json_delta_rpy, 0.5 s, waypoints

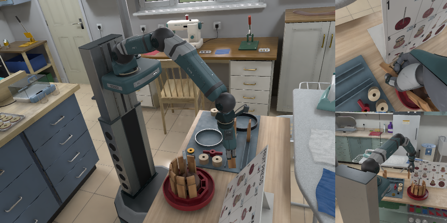R 666 -62 972, -33 50 -80, 45 -66 -60, 0, tips 22 56 117, 23 67 92, 5 70 99. Base. Camera 1039 -834 1699, -57 63 -53, 79 59 -14

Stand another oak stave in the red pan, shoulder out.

{"arm": {"position": {"x": -44.6, "y": -121.4, "z": -5.0}, "rotation": {"roll": -0.1, "pitch": 0.1, "yaw": 39.3}, "thumb": {"thumb_x": 2.7, "thumb_y": 9.9, "thumb_z": -5.9}, "index": {"index_x": -0.1, "index_y": -1.2, "index_z": 0.7}, "middle": {"middle_x": 0.0, "middle_y": -1.8, "middle_z": 0.6}}, "base": {"forward": -0.1, "left": 0.0, "turn_left": 0.0}}
